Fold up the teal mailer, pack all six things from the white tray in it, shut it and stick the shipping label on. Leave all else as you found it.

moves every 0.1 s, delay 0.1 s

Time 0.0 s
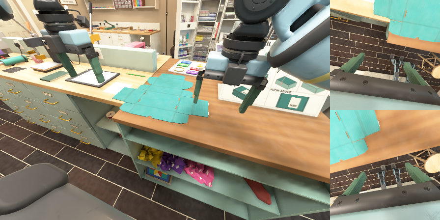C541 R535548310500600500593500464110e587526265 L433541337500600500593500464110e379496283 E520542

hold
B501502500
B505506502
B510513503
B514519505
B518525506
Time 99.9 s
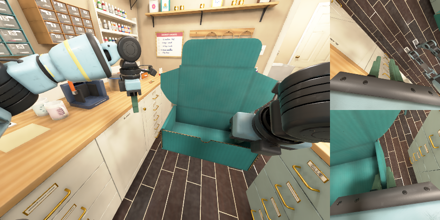C529 R552557308518582555595500468009e610512241 L468556349498600501531501405024e406518307 E518530

B525500500
B529500500
B534500500
B538500499
B542500499
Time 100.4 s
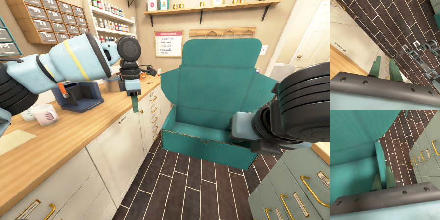C529 R552557308518582555595500468009e609512239 L468556349498600501531501405024e406518305 E518530

B546499499
B550499500
B554499500
B557500499
B560500499
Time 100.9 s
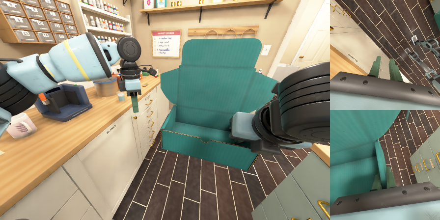C529 R552557308518582554595500468009e609512238 L468556349498600501531501405024e405518304 E518530

B563499499
B566499500
B568499499
B570499499
B572499499
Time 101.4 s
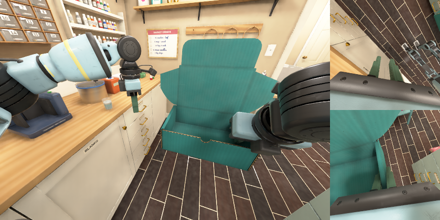C529 R552557308518582554595500468009e609512238 L468556349498600500531501405024e405518303 E518530

B574499499
B575499499
B575499499
B575500499
B576500499
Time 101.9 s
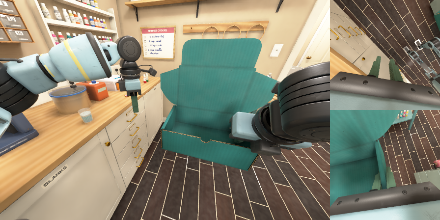C529 R552558308518582554595500468009e609512237 L468556349498600500531501405024e405518303 E518530

B576499500
B575499500
B574499499
B572499499
B571499499
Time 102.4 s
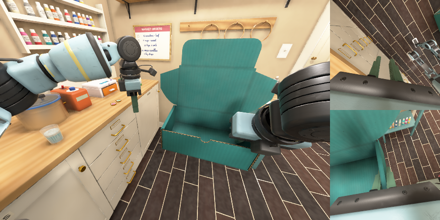C529 R552558308518582554595500468009e609512237 L468556349498600500531501405024e405518303 E518530

B569499499
B567499499
B564499499
B561500499
B558500500
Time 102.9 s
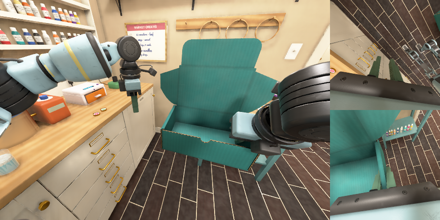C529 R552558308518582554595500468009e609512238 L468556349498600500531501405024e405518304 E518530

B555499500
B552499499
B548499499
B544500499
B540500500
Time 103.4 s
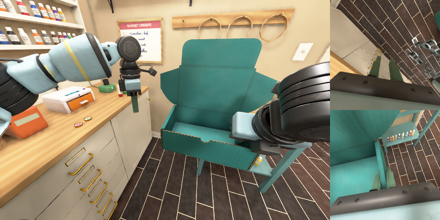C529 R552558308518582554595500468009e609512239 L468556349498600500531501405024e405518304 E518530

B535500500
B530499500
B526499499
B521500500
B516500500
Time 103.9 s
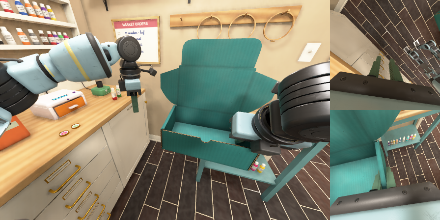C529 R552558308518582554595500468009e609512240 L468556349498600500531501405024e406518306 E518530

B511500500
B506500500
B504500498
B509500490
B519499479
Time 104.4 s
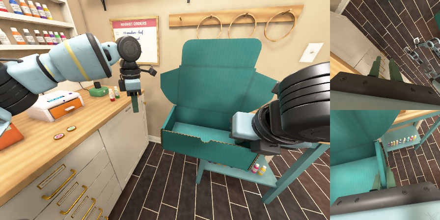C529 R552557308518582554595500468009e610512241 L468556349498600500531501405024e406518307 E518530

B531498467
B541497456
B549496446
B556495438
B561495433
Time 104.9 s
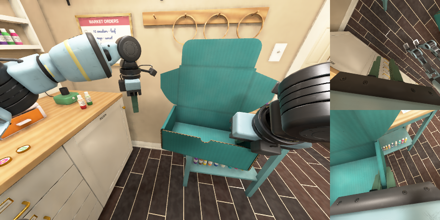C529 R552557308518582555595500468009e608512241 L468556349498600501531501405024e403518302 E518530

B565494429
B567493426
B567493425
B566494427
B562494431
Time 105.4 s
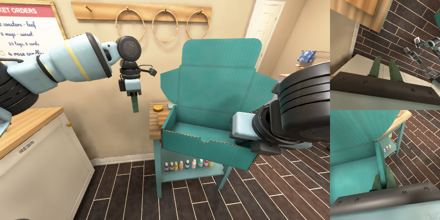C529 R552558308518582554595500468009e608512241 L468556349498600500531501405024e402518301 E518530

B557495437
B550496444
B542497453
B533497463
B523498475
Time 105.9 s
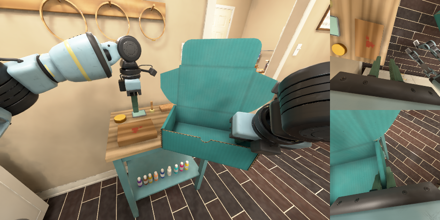C529 R552558307518582554595500468009e609512240 L468556349498600500531501405024e404518304 E518530

B512499486
hold
hold
hold
hold
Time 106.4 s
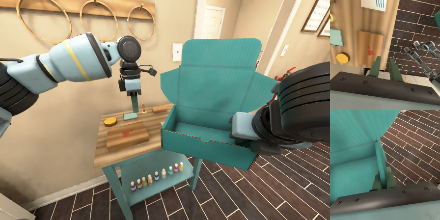C529 R552557308518582554595500468009e610512241 L468556349498600500531501405024e407518307 E518530

hold
hold
hold
B501500499
B505499492
B514496479
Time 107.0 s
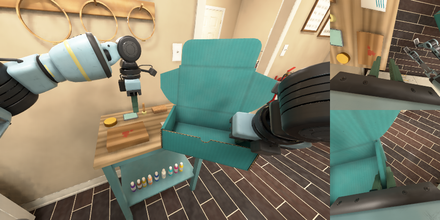C529 R552557308518582554595500468009e610512241 L468556349498600500531501405024e406518307 E518530

B524492463
B534489449
B541487439
B545486432
B547485429
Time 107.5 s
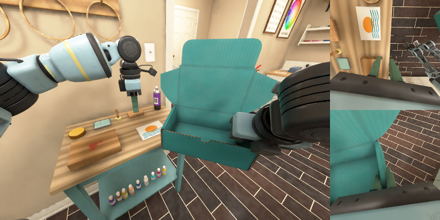C529 R552558308518582554595500468009e608512242 L468556349498600500531501405024e402518303 E518530

B546484428
B544485432
B540487439
B533490450
B524492462
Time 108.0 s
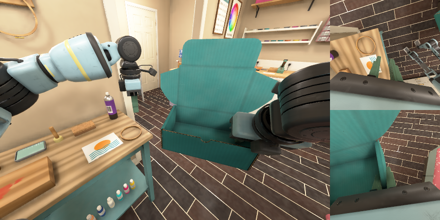C529 R552558308518582554595500468009e608512241 L468556349498600500531501405024e403518303 E518530

B514495477
B506498491
B508500495
B517500489
B530499480
